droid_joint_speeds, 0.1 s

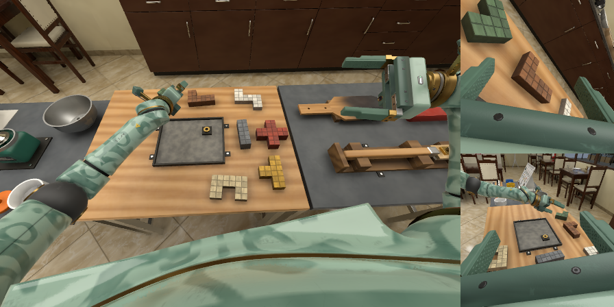R joints -5 42 37 118 -84 93 -96, 367 -323 338, 42 90 -12, 89 -38 27, 110. L joints 49 17 -55 74 11 -44 -75, 687 87 121, 88 -22 -43, 11 -77 63, 110. Torso joints 374. Base. Camera 120 -14 575, 50 -10 -86, -20 -98 0

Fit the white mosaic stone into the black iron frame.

[0.01, 0.01, 0.00, 0.00, 0.00, 0.00, 0.02, 0.00, 0.53, -0.27, -0.61, -0.37, 0.67, -1.09, 0.09, 0.00, -0.006, 0.000, 0.000, 0.00]
